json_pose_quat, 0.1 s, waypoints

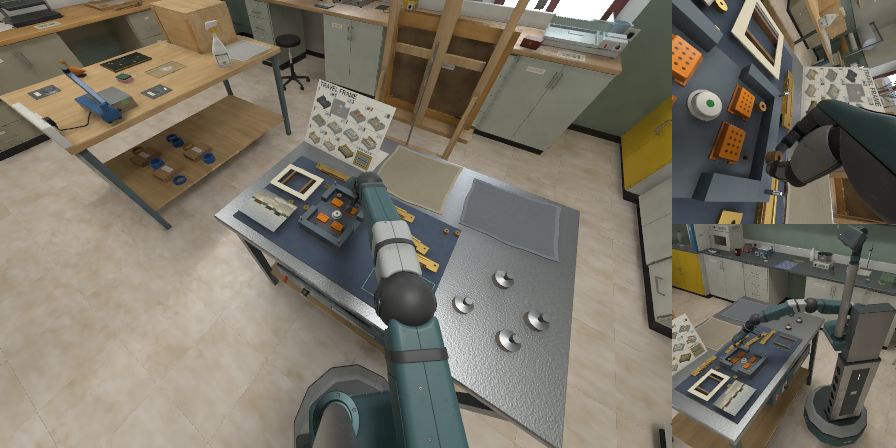R 97 810 102, 32 14 -94, -39 92 0, 6, tips 15 32 124, 16 60 125, 7 45 63. Base. Head 84 56. Camera -53 244 770, 6 56 -83, 99 -10 0
{"arm": {"position": [0.097, 0.810, 0.102], "rotation": [0.175, -0.194, 0.965, 0.035], "gripper": 0.006, "thumb": [0.015, 0.032, 0.124], "index": [0.016, 0.060, 0.125], "middle": [0.007, 0.045, 0.063]}, "base": [0.000, 0.000, 0.000], "head": [1.466, 0.978]}

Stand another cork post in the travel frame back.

{"arm": {"position": [0.094, 0.811, 0.067], "rotation": [0.176, -0.189, 0.966, 0.036], "gripper": 0.000, "thumb": [0.016, 0.039, 0.123], "index": [0.017, 0.053, 0.123]}, "base": [0.000, 0.000, 0.001], "head": [1.463, 0.978]}
